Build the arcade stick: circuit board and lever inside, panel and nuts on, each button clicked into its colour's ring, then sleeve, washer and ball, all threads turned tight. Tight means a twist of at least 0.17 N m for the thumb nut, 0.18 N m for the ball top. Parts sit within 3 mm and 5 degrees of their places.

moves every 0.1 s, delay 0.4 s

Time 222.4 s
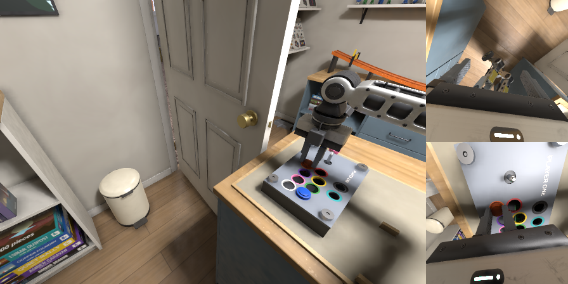C536 R566590344500600501569500427023e612541288 L395561248500600500543500590110e375536186

R500516500
R500511500
R500506500
R500502500
R500499500
hold
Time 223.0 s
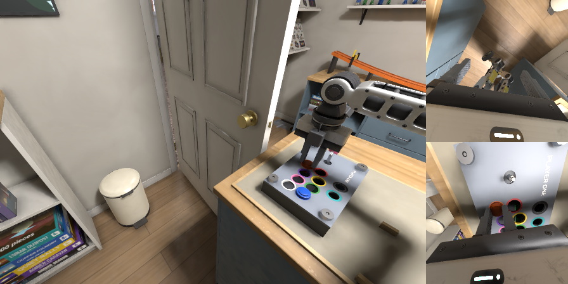C536 R567590344501600501569500427023e612541289 L395561248500600501543500590110e375536186

hold
hold
R500498500500500500510
R500498500500500500506
hold
hold
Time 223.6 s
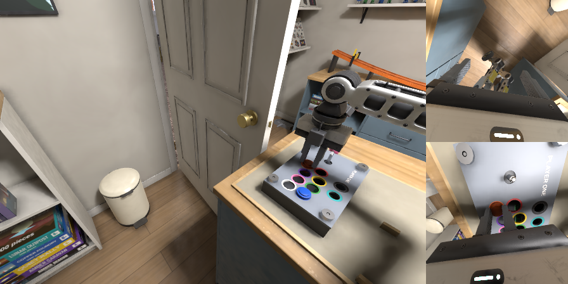C537 R566590344500600500569500427023e612541288 L395560247500600500543500590110e374536185

hold
hold
R501491500
R503480502
R512472509
R522470517
